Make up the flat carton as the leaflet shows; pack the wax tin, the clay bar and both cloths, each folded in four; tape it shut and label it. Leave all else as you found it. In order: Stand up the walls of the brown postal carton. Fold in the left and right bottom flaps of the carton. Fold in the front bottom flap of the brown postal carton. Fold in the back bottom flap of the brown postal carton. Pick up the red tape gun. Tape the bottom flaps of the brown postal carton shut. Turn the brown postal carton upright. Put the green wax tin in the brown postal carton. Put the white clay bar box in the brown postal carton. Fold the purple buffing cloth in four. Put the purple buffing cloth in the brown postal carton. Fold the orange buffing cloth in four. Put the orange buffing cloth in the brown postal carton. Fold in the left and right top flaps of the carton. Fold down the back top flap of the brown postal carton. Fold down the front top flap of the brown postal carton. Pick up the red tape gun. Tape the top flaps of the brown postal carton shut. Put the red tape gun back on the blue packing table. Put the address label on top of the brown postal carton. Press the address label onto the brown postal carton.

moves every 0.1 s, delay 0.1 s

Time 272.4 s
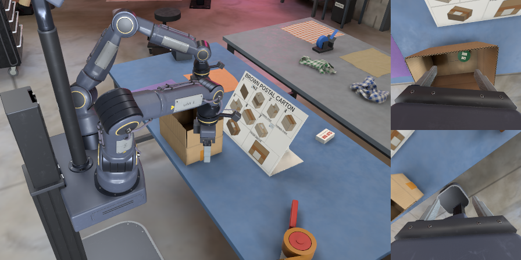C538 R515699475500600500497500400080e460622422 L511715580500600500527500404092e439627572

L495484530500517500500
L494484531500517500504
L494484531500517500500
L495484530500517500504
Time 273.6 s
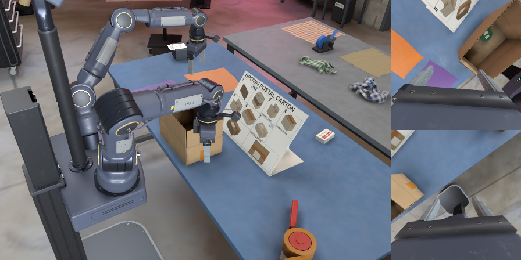C538 R515699475500600500497500400080e460622422 L506696618500600500457500410110e433630590

hold
hold
hold
L499499500
R499494500e500493503 L499494500e501495499
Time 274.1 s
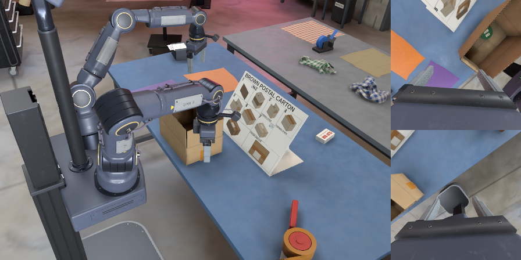C538 R515699475500600500497500400080e460622422 L506695618500600500455500411110e433631590

R499487500e500486503 L499487500e501488499
R498482500e500481502 L499482499e500483499
R498485499e500484502 L498485500e500485500
R498491499e501490502 L498492500e500492500
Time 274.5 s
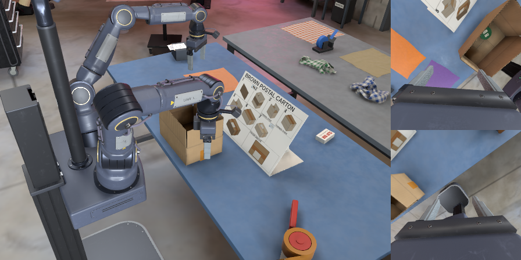C538 R515695475500600500497500400080e460618422 L506691618500600500455500411110e433627590

Re501497502 L499498500
R499499500
hold
hold
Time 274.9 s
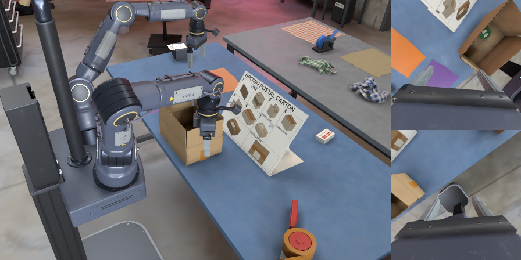C538 R515693475500600500497500400080e460616422 L506689618500600500455500411110e433624590

hold
B501495499
B502487497
B503476495
B504466493
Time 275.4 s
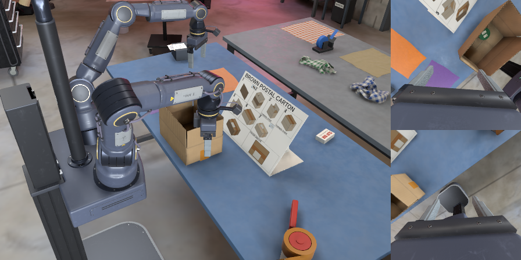C538 R516693473500600500497500400080e461616420 L508689617500600500455500411110e435624588

B506456491
B507448489
B508440488
B508436487
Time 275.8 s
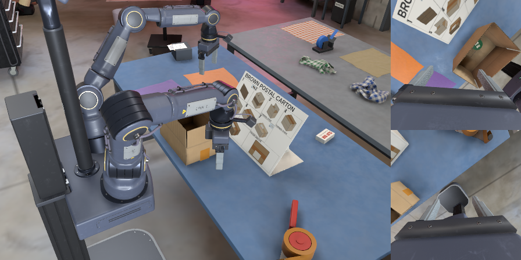C538 R526693457500600500494500400080e469616405 L522689600500600500453500412110e448624574

B508432486
B509430485
R499500499 B509430485
B509429485
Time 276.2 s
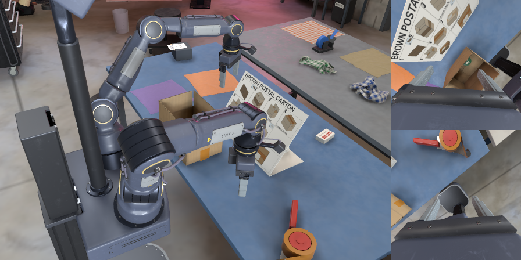C538 R541693429500600500490501400080e482616381 L542689573500600500449500414110e468624550

B508433486
B508436487
B507443488
B506452489
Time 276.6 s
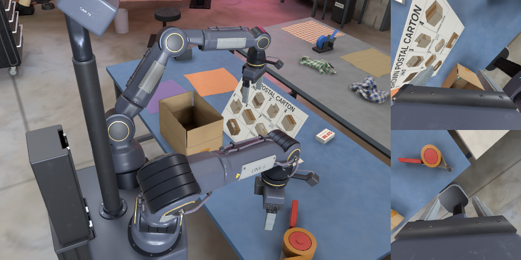C538 R556693401500600500486500401080e495616355 L563689545500600500446500416110e487624525

B505461491
B504469494
B503481496
hold
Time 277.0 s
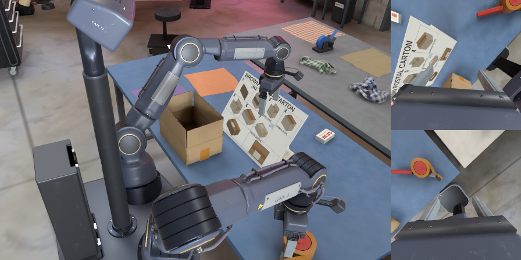C538 R564693384500600501484501401080e502616339 L574689527500600500444500417110e498624509

B505499499
B514503498
B526505495
B537506493
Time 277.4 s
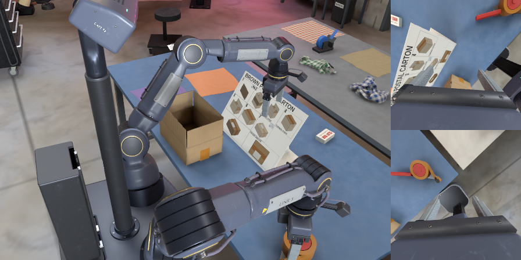C538 R566693383501600500483500401080e504615339 L577689526500600500443500418110e502624508

B546507492
B555509491
B561511489
B565511488
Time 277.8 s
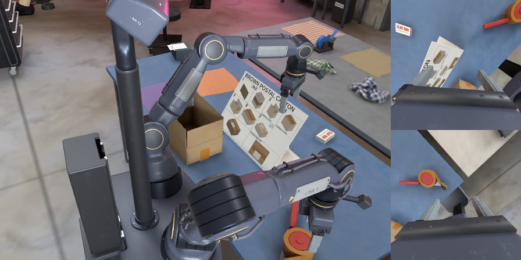C538 R581693390500600500481501402080e518615348 L596689533500600500441500419110e520625517

B567511488
B570511488
B567511488
B566511488
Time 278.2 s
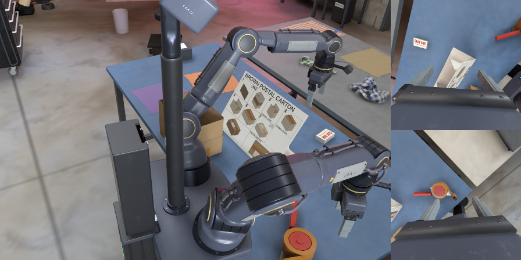C538 R604693401500600500478500403080e539615360 L624690543500600500439500421110e546625529

B559510489
B552508490
B544507492
B533506494
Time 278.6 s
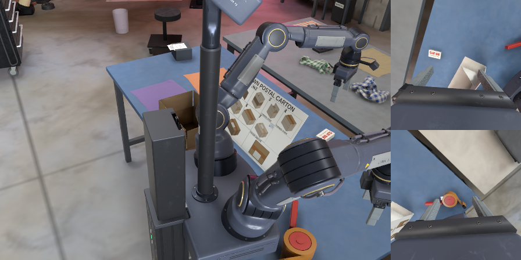C538 R625693410500600500474500403080e558616370 L649689551500600500436500423110e571624540

B523504496
B511502498
hold
hold
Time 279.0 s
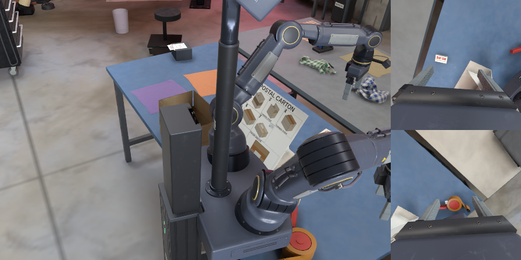C538 R634693413500600500473500404080e567616374 L660689554500600500435500424110e581624544

hold
hold
hold
hold
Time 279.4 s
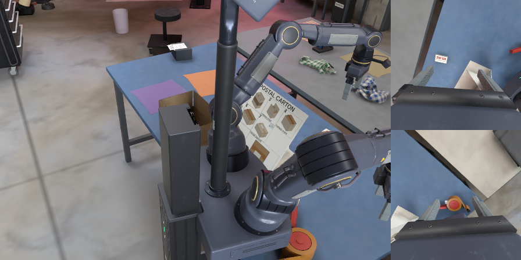C538 R633693413500600500473500404080e567616375 L659689554500600500435500424110e582624544

hold
L499511511500501500500
L500523523500503500500
L501529529500504500500
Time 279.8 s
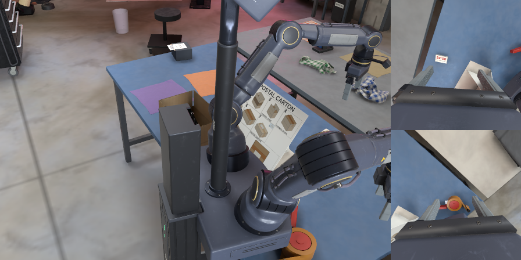C538 R633693413500600500473500404080e567616375 L659691555500600500435500424110e582625545

L501528529500504499500
L500527528500503499500
L500528528500503500500
L501527528500504500500
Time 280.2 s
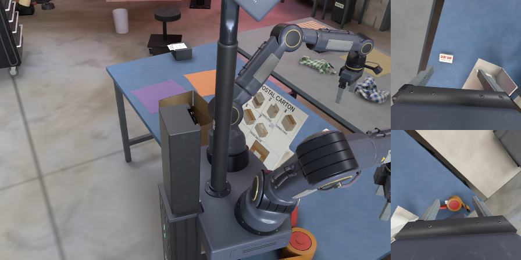C538 R633693413500600500473500404080e567616375 L660703567500600500431500428110e584630550

L500528527500504500500
L500530526501503499500
L500532523501503499500
L500535517
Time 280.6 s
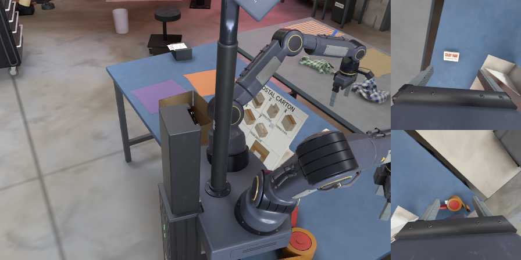C538 R633693413500600500473500404080e567616375 L661715578500600500427500432110e588637556

L499538512500501500500
L499541508
L499542506
L499543505
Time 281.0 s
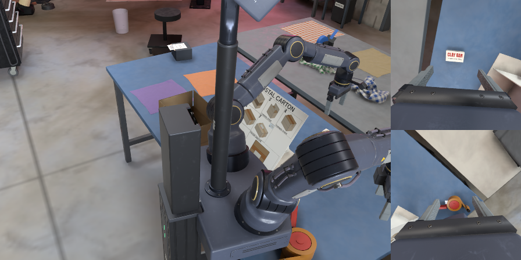C538 R633693413500600500473500404080e567616375 L661731584500600500426500433110e591645560

L499540504
L499525502
L499509501
L499499500
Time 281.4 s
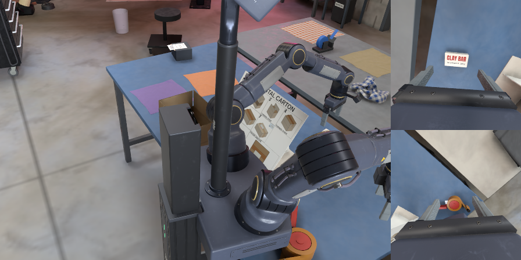C538 R633693413500600500473500404080e567616375 L661747586500600500426500433110e595653562

hold
L499500500
L499510500
L499521499
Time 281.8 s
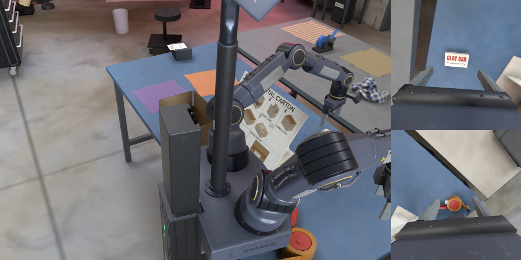C538 R633693413500600500473500404080e567616375 L661747586500600500426500433110e594653562

L498527499
L498528500500500500496
L498528500
L499526500500500499495
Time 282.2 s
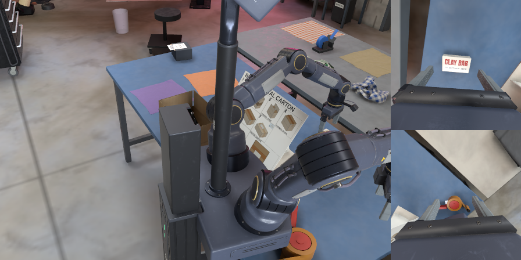C538 R633693413500600500473500404080e567616375 L661758586500600500426500433110e597659563

L499522499
L499518499
L499516500
L499515500
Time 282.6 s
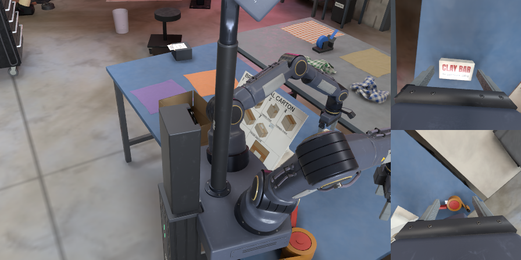C538 R633693413500600500473500404080e567616375 L661767586500600500426500433105e598665564

L499509500
hold
L499499500500500500497
L499499500500500500497
